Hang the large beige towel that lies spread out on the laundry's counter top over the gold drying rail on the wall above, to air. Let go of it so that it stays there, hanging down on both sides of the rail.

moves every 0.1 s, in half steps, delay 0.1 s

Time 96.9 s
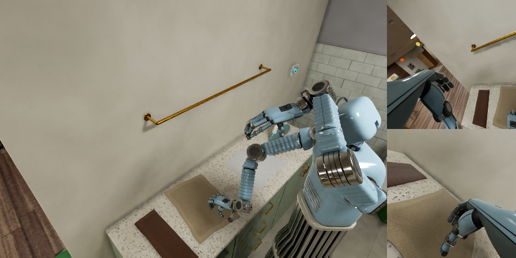C535 R534809462501600499430501572064t516549628i525629627m507629627r489630622l473633606e584709485 L569636431500600500600500498108t516477626i525345627m507345627r489344622l472344603e596612359

R489534487501502502500e511524454
R496516496
R500504500
hold
hold
hold
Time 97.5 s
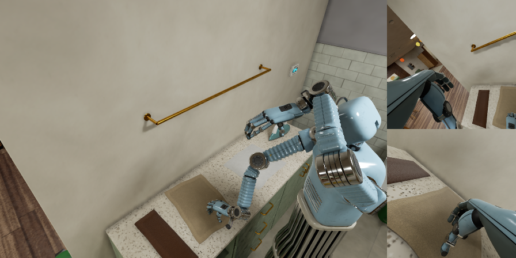C535 R532815460500600500431500572064t516549628i525629627m507629627r489630622l473633606e586714474 L569636432500600500600500498108t516477626i525345627m507345627r489344622l472344603e596612359

R500504500
R500510500
R501512502
R501510502501500502500
R502510499
R502510499
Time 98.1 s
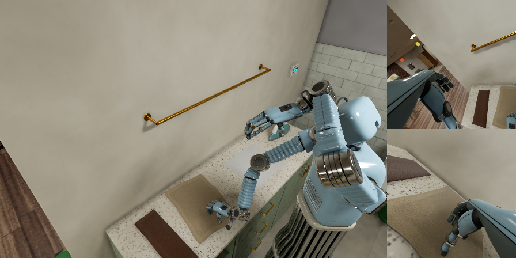C535 R532818460500600500431500572064t516549628i525629627m507629627r489630622l473633606e588716473 L569636432500600500600500498108t516477626i525345627m507345627r489344622l472344603e596612359

R501510502
R501510502
R502510499
R502510499
R500510500
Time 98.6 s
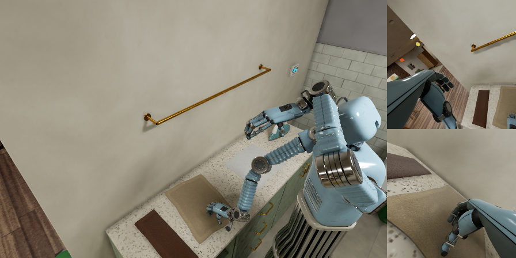C535 R533821460500600500431500572064t516549628i525629627m507629627r489630622l473633606e590719471 L569636432500600500600500498108t516477626i525345627m507345627r489344622l472344603e596612359

R502512499
R500512500
R500510500
R502510499
R500510500
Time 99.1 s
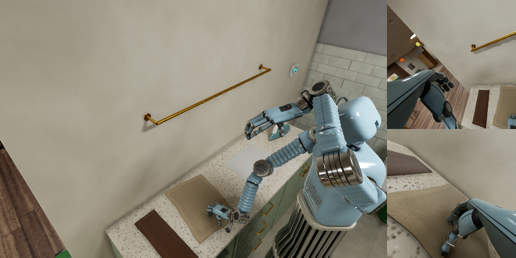C535 R533824460500600500431500572064t516549628i525629627m507629627r489630622l473633606e592721468 L569636432500600500600500498108t516477626i525345627m507345627r489344622l472344603e596612359

R500500500
R503498501
hold
hold
hold
